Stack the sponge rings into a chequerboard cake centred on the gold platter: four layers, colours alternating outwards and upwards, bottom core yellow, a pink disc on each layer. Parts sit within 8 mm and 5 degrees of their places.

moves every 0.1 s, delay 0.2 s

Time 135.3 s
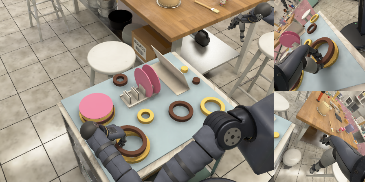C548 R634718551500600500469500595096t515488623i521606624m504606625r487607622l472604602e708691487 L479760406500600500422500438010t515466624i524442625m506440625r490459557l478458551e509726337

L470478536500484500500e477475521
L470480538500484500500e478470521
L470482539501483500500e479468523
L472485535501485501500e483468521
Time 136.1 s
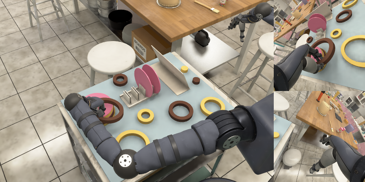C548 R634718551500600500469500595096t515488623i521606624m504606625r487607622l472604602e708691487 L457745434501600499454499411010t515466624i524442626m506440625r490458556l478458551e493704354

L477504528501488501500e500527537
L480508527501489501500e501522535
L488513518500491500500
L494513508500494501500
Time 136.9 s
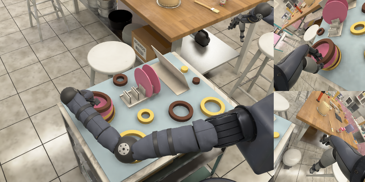C548 R634718551500600500469500595096t515488623i521606624m504606625r487607622l472604602e708691487 L446749448500600500476500403009t515465624i524442626m506440625r490458556l478458551e492712372

L501503500
L501508500
L501514500
L500516500
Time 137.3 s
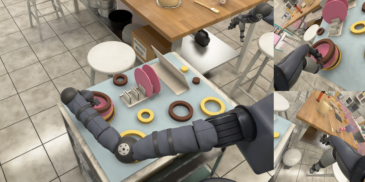C548 R634718551500600500469500595096t515488623i521606624m504606625r487607622l472604602e708691487 L446750448500600500476500403009t515465624i524442626m506440625r490457556l478458551e492712372

L500515500t501493498i499505498m500504498
L500512500t500499500i500501500m500501500
L500509500t500501500i500499500m500499500
L500505500t500502500i500497500m500497500
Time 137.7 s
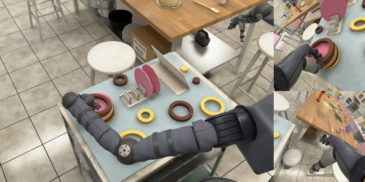C548 R634718551500600500469500595096t515488623i521606624m504606625r487607622l472604602e708691487 L446756448500600500476500403010t515466624i524442625m506440625r490457556l478458551e493714372

L500502500t500503500i500496500m500496500
Lt500506500i500491500m500493500r500501501l500501501
Lt500507500i500492500m500494500r500502504
L501500500t500505500r500501504l501502505
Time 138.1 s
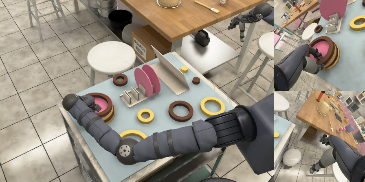C548 R634718551500600500469500595096t515488623i521606624m504606625r487607622l472604602e708691487 L446758448500600500476500403017t515469624i524438626m506437625r490457556l478458551e493715372

Li499498500r500501507l501501503
Ll501501503
L500497500r500501505l501501504
L500489500r500500502
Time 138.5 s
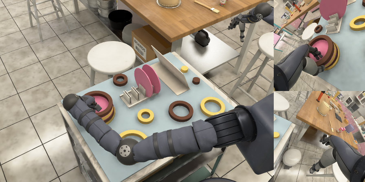C548 R634718551500600500469500595096t515488623i521606624m504606625r487607622l472604602e708691487 L446759448500600500476500403028t515475624i524432626m507432625r490459562l478460555e493715372

L506483500r500500502l500500503
L521484503500503500500
L537490505500507500500
L548495506500509500500
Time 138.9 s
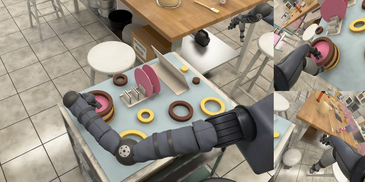C548 R634718551500600500469500595096t515488623i521606624m504606625r487607622l472604602e708691487 L447755449500600500476500403029t515475624i523431626m507432625r490460566l479461558e493714371

L554498507500510499500
L555500508500510499500e502497484
L555501508501509499500
L555502507501509499500
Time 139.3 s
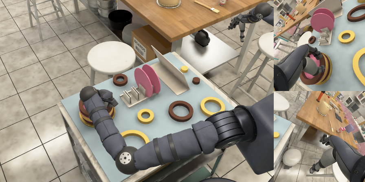C548 R634718551500600500469500595096t515488623i521606624m504606625r487607622l472604602e708691487 L469752451499600500462500407029t515475624i523431626m507432625r490460566l478461559e494713363

L555502508500510499500
L554503508500510499500
L554503508500509499500
L555504508500509499500
